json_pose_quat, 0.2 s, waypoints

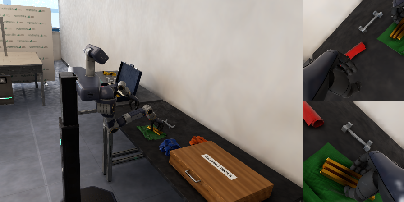R 570 17 869, 0 5 -100, 98 20 1, 43, tips 15 18 124, 21 75 125, 4 77 125, -12 77 121, -28 75 109. L 473 271 962, 0 0 -100, -99 12 0, 24, tips 15 -28 124, 21 -66 125, 4 -66 125, -12 -67 122, -28 -69 109. Base. Camera -312 -1577 1799, 43 83 -35, 90 -43 8
{"right": {"position": [0.570, 0.017, 0.869], "rotation": [0.019, -0.634, -0.773, -0.019], "gripper": 0.043, "thumb": [0.015, 0.018, 0.124], "index": [0.021, 0.075, 0.125], "middle": [0.004, 0.077, 0.125], "ring": [-0.012, 0.077, 0.121], "little": [-0.028, 0.075, 0.109]}, "left": {"position": [0.473, 0.271, 0.962], "rotation": [0.000, -0.664, 0.748, 0.000], "gripper": 0.024, "thumb": [0.015, -0.028, 0.124], "index": [0.021, -0.066, 0.125], "middle": [0.004, -0.066, 0.125], "ring": [-0.012, -0.067, 0.122], "little": [-0.028, -0.069, 0.109]}, "base": [0.000, 0.000, 0.000]}

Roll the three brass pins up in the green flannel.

{"right": {"position": [0.565, 0.017, 0.868], "rotation": [0.019, -0.640, -0.768, -0.018], "gripper": 0.045, "thumb": [0.015, 0.017, 0.124], "index": [0.021, 0.077, 0.125], "ring": [-0.012, 0.078, 0.121], "little": [-0.028, 0.079, 0.109]}, "left": {"thumb": [0.015, -0.027, 0.124], "middle": [0.005, -0.066, 0.125], "little": [-0.028, -0.068, 0.109]}}
